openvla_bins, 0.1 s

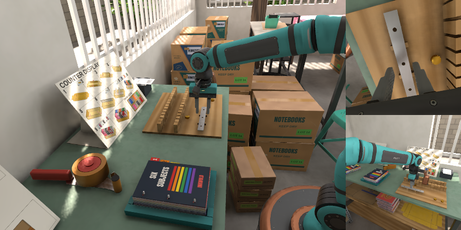R 130 -19 986, 5 86 51, -98 -5 19, 35. Base. Camera 1369, -5 -86 -51

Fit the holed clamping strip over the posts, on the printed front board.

128 132 130 128 128 128 82 128 128 128
